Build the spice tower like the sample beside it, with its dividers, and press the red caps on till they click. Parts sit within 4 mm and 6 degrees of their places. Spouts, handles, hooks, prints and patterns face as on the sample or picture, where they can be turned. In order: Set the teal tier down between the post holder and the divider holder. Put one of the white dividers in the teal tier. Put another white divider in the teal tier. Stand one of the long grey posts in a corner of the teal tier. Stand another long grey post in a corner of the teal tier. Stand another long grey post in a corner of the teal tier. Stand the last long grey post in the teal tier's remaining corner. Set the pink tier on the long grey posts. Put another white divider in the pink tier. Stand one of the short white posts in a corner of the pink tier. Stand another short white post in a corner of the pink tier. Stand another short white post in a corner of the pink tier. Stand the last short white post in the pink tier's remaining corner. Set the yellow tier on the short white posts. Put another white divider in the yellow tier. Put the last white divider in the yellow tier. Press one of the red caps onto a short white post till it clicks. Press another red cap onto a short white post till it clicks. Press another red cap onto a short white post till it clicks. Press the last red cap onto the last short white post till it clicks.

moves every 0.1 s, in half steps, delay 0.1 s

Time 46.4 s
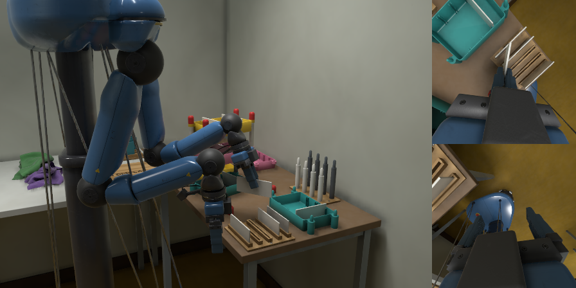C515 R502636489507600500499500400094e420596490 L538622562537591482458500409007e447603593

L548496537500464500500
L550502535502464500500
L552510535502466500500
L554518535500466500500
L556520535500464500500
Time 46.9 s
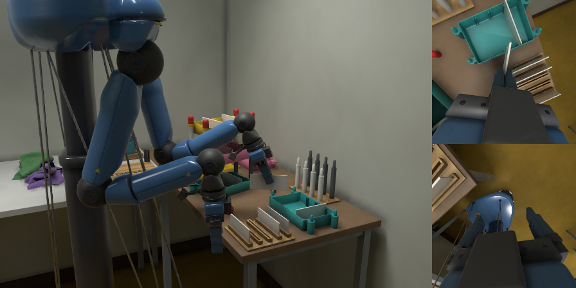C515 R502636489507600500499500400094e420596490 L552624572540591496490500400007e457601592

L556520535500464498500
L554522535500466498500
L554522535500466500500
L554520533500466500500
L550520531500466500500
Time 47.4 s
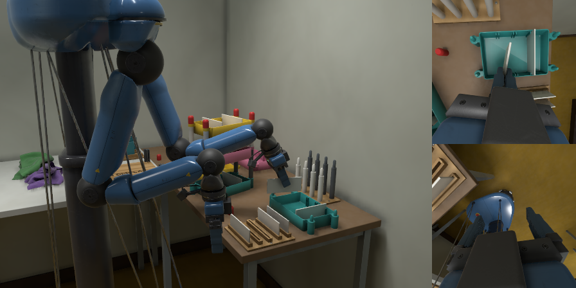C515 R502636489507600500499500400094e420596490 L568631581539591510524500403007e469598590

L546520529500470500500
L531518520500480500500
L517516511502488500500
L506510504
L502506500
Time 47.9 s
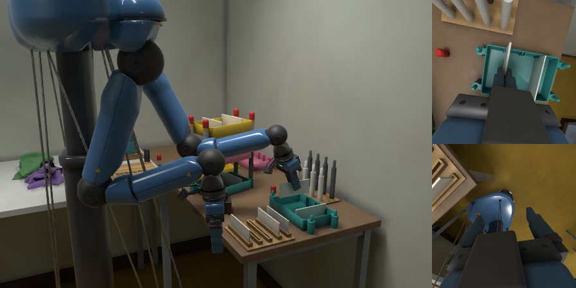C515 R502636489507600500499500400094e420596490 L576635586537591517541501409007e477594589

L498506500
L498504500
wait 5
L500500500
hold
hold
hold
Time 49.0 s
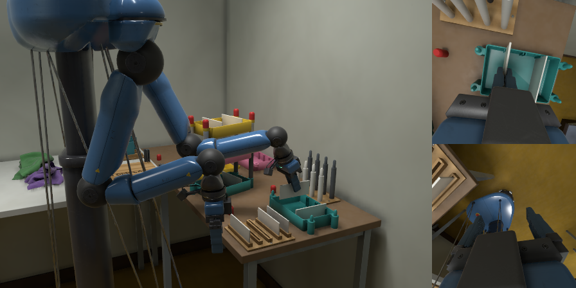C515 R502636489507600500499500400094e420596490 L576636586537591517541501409007e476594589

L498504500500500494500
L498508500501500492500
L498510500504500494500
L498510500502500496500
L496508498
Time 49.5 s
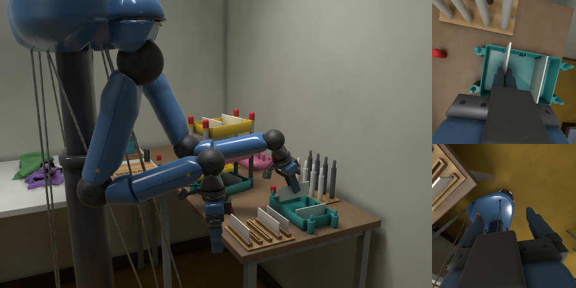C515 R502636489507600500499500400094e420596490 L575639586541589518541500409007e473596590

L496506498
L498504500500500502500
L500504500498500504500
L500504500496500504500
L500506500498500504500
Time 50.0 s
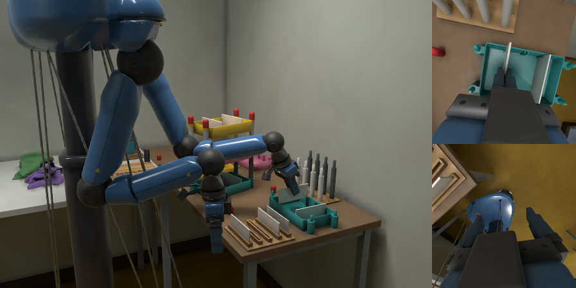C515 R502636489507600500499500400094e420596490 L575640586539590517541500409007e474596590

L502508500498500504500
L502510500498500504500
L500508500
hold
hold
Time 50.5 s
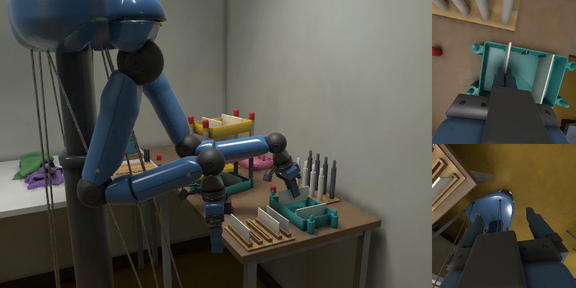C515 R502636489507600500499500400094e420596490 L575642586537591516541500409007e475595590

hold
L500512500
L500526500
L500530500
L500526500
L498518500
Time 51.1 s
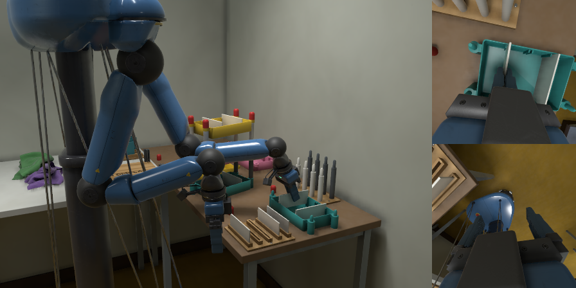C515 R502636489507600500499500400094e420596490 L576648586537592516541500409007e475595590

L498510500500500500513
L500504500
hold
hold
hold
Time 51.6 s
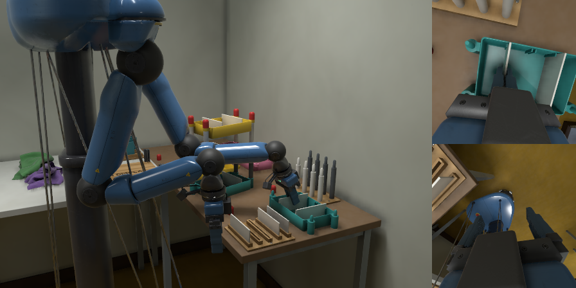C515 R502636489507600500499500400094e420596490 L575650586537591517541500409020e475595590

hold
hold
L498488500
L500472500
L504454498
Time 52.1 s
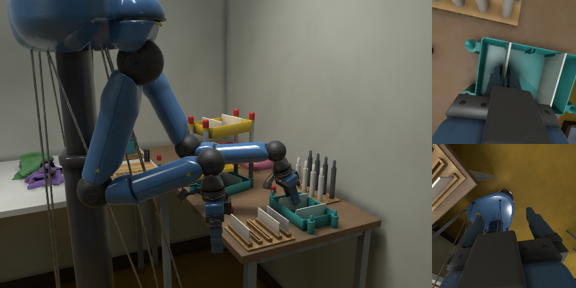C515 R502636489507600500499500400094e420596490 L575648586537591516541500409020e475595590

L510442495502500498514
L531440482504502494500
L554444467503502490500
L568446462505502488500
L574448465505504488500
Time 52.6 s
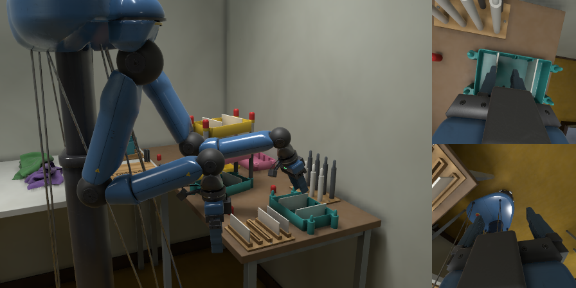C515 R502636489507600500499500400094e420596490 L586631579544588519540500408034e483591586

L577444477503504490500
L578442491502502494500
L577442507500504498500
L572444524
L563452546498504504500
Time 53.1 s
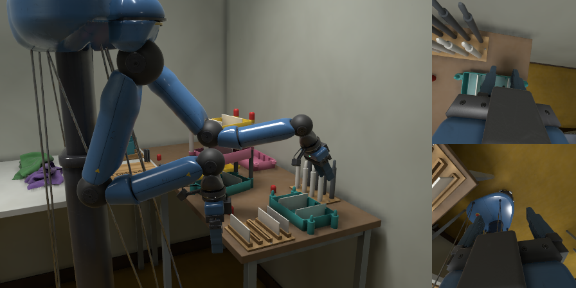C515 R502636489507600500499500400094e420596490 L606617577548586519537500407034e501576583

L552462563497504508500
L535476580497504508500
L522488589497504508500
L514494587497504508500
L509496578497502508500
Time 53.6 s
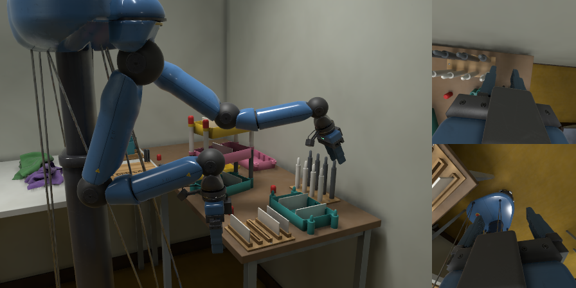C515 R502636489507600500499500400094e420596490 L617610598542590515533500406034e513564594

L506498558498502506500
L504498534
L501498514
hold
hold
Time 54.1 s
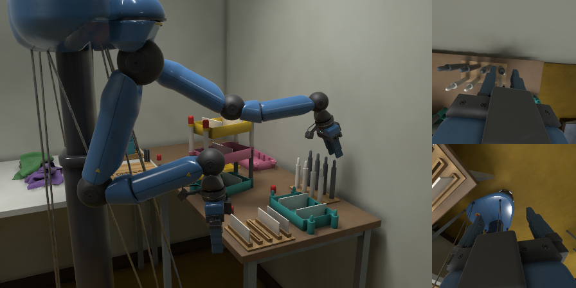C515 R502636489507600500499500400094e420596490 L618610609539591513532500405034e515560599

hold
L502512502498500502500
L502526504
L502538502
L502544500
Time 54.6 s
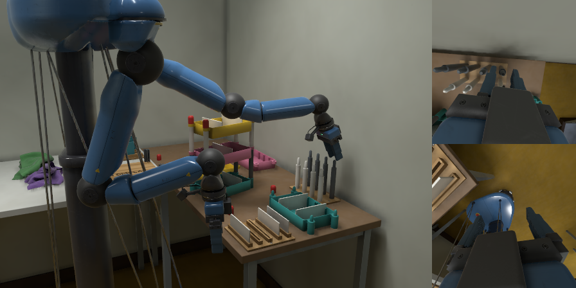C515 R502636489507600500499500400094e420596490 L619615609538592512532499405034e516559599

L500536500
L500526500
L500514500
hold
hold
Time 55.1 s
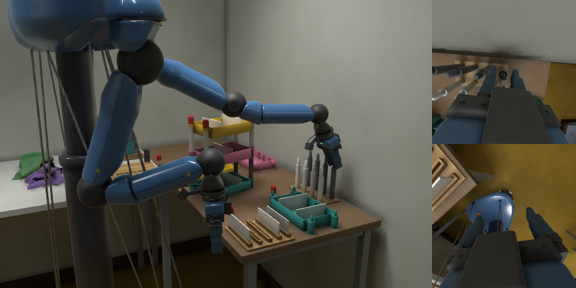C515 R502636489507600500499500400094e420596490 L619621609538592512532499405034e517557599

L498498500500500500466
hold
hold
hold
hold
hold
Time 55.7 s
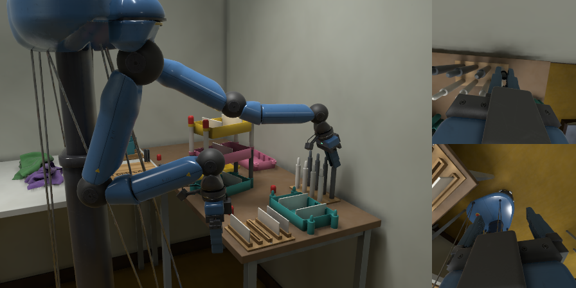C515 R502636489507600500499500400094e420596490 L619621609538592512532499405011e517558599

L500498500
L500486500
L500470498
L497456488
L494450472
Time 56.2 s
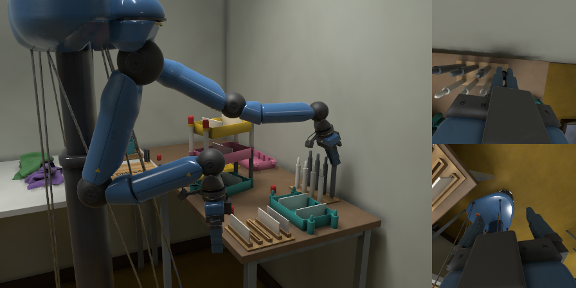C515 R502636489507600500499500400094e420596490 L619617609538592512532499405010e516559599

L486460445502502500500
L481474417
L478482403500504500500
L478482399
L476482399500504500500
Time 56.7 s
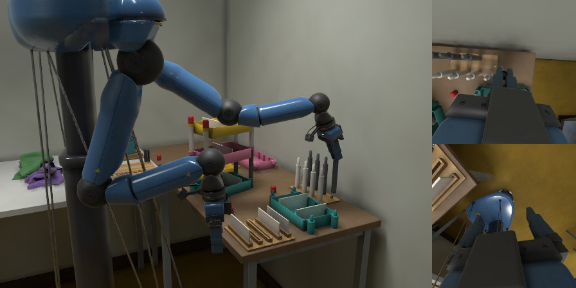C515 R502636489507600500499500400094e420596490 L614608589539591512530500405010e512565588

L476482401
L476482401500504502500
L478482401
L480482409498504500500
L483486421
